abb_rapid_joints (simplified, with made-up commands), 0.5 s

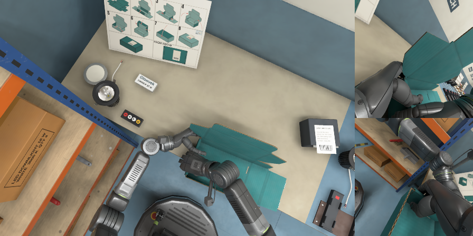R joints 51 -2 -64 70 66 -67 -42, 407 159 789, -1 0 -100, -14 99 0, 3, tips 13 42 121, 16 60 124, 3 61 123, -13 61 120, -27 63 109. L joints 13 20 -4 81 94 -51 13, 517 145 843, 4 -99 -13, -99 -6 14, 57, tips 15 -11 124, 21 -83 126, 4 -83 125, -12 -84 122, -28 -86 109. Torso joints 300. Base. Camera 367 205 1762, 20 10 -97, 48 -88 1
T_ROB_R: MoveAbsJ [50.6,-1.5,-64.1,70.3,66.4,-67.2,-42.4], v10, fine, tool0;
T_ROB_R: g_MoveTo 3.2;
T_ROB_R: Set_thumb [13.3,42.2,121.4];
T_ROB_R: Set_index [16.4,60.3,123.5];
T_ROB_R: Set_middle [3.5,60.6,123.3];
T_ROB_R: Set_ring [-12.6,60.8,120.4];
T_ROB_R: Set_little [-27.4,63.0,108.7];
T_ROB_L: MoveAbsJ [13.5,19.6,-4.3,81.3,94.2,-50.8,13.3], v10, fine, tool0;
T_ROB_L: g_MoveTo 57.1;
T_ROB_L: Set_thumb [15.3,-10.9,124.3];
T_ROB_L: Set_index [20.7,-82.7,125.6];
T_ROB_L: Set_middle [4.2,-83.1,125.3];
T_ROB_L: Set_ring [-12.5,-84.0,121.6];
T_ROB_L: Set_little [-28.0,-85.7,109.3];
Set_torso [299.5];
Set_base [0.0,0.0,0.0];

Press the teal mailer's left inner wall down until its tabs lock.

T_ROB_R: MoveAbsJ [50.5,-1.5,-64.2,70.2,66.3,-67.2,-42.4], v10, fine, tool0;
T_ROB_R: g_MoveTo 0.0;
T_ROB_R: Set_thumb [18.6,70.4,106.3];
T_ROB_R: Set_index [19.6,39.2,114.4];
T_ROB_R: Set_middle [4.4,52.1,119.6];
T_ROB_R: Set_ring [-12.4,59.5,119.6];
T_ROB_R: Set_little [-27.4,63.6,108.6];
T_ROB_L: MoveAbsJ [13.3,19.2,-4.0,79.5,95.0,-51.4,10.9], v20, fine, tool0;
T_ROB_L: g_MoveTo 57.3;
T_ROB_L: Set_thumb [15.4,-10.6,124.3];
T_ROB_L: Set_index [20.7,-82.1,125.6];
T_ROB_L: Set_middle [4.2,-83.3,125.3];
T_ROB_L: Set_ring [-12.4,-84.2,121.6];
T_ROB_L: Set_little [-27.9,-85.6,109.3];
